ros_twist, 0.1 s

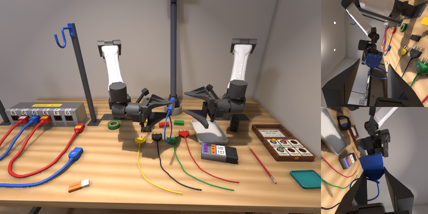R 312 -26 189, 15 99 -4, 3 3 100, 47. L 267 42 190, 9 -100 0, -6 -1 -100, 75. Camera 860 -32 477, -89 -4 -46, -4 100 -2

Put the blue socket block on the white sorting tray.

right_twist: {linear: {x: 0.000, y: 0.000, z: 0.000}, angular: {x: 0.00, y: 0.00, z: 0.00}}
right_gripper: {position: 0.037}
left_twist: {linear: {x: 0.038, y: -0.097, z: -0.023}, angular: {x: -0.10, y: -0.09, z: -0.02}}
left_gripper: {position: 0.075}
